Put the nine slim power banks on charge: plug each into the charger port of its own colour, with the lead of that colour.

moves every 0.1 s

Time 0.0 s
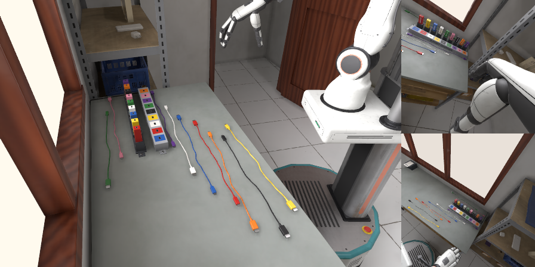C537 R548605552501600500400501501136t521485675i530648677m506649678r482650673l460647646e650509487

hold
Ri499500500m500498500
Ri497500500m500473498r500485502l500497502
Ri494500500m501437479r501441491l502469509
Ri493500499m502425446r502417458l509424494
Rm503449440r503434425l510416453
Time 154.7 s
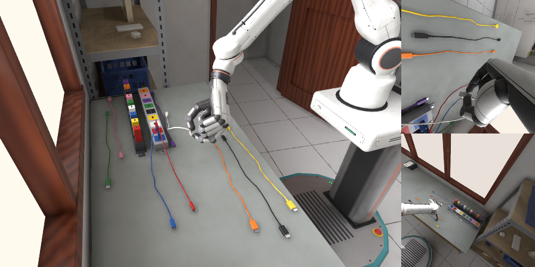C537 R494637427423559478556548433001t524550655i525581659m509564589r486561579l469559572e597507463

R501500502507485507500
R501499501507485507500
R501499501506485508500
R501499501506485508500
R501499501507486508500i503485491
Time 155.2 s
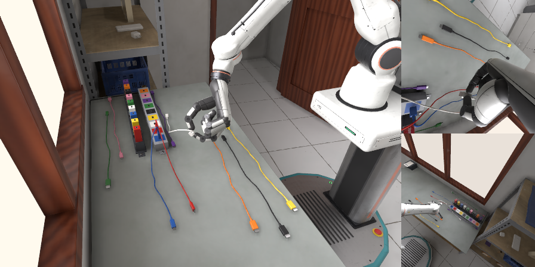C537 R494637427423551462564564458001t524550655i525581659m509564589r486561579l469559572e597507463

R500499501507486508500
R501498501506485507500
R501499501506485507500
R500499501507485508500
R501499501506485508500
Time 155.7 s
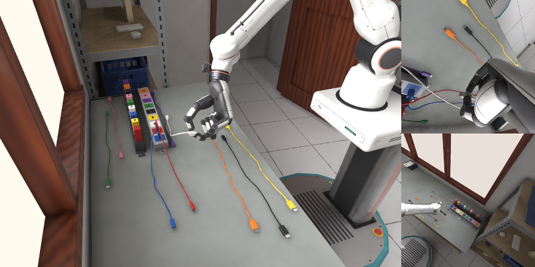C537 R494636426429546446562577485001t524550655i525581659m509564589r486561579l469559572e596508463

R501498501505485509500
R501499502505485509500
R501499502505485508500
R500499502505485508500
R500498502505485509500
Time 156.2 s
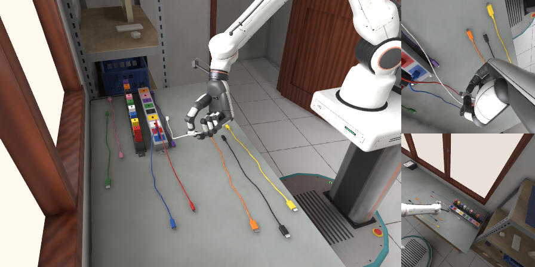C537 R495636426441541431550586509001t524550655i525581659m509564589r486561579l469559572e595508464

R501498501505485509500
R501499501505485509500t502515493
R501499501504485509500
R500498502504485509500
R500498502503486510500
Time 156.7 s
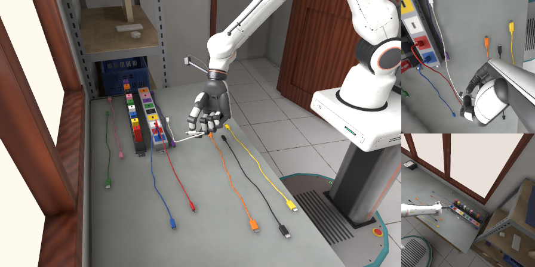C537 R496635426457539419528592528001t524550655i525580659m509564589r486561579l469559572e594509465

R501498502501486511500
R501498502499489512500
R501497503497493512500
R502496502494500509500
R502496502490506506500
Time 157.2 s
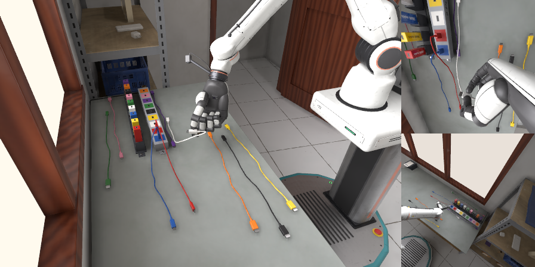C537 R496634427464529411505595530001t524550655i525580659m509564589r486561579l469559572e594509468

R502496502489511503500
R502496503489514500500
R502495502489516498500
R502495502490516496500
R502495502490515495500
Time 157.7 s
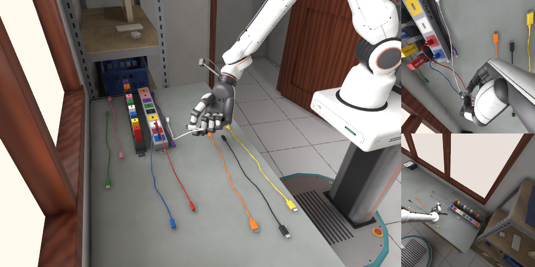C537 R495631428441511420509599507001t524550655i525580659m509564589r486561579l469559572e596508469

R502494502490514494500
R502493502491514493500
R502493502492512493500
R501495502495507496500
R501498501
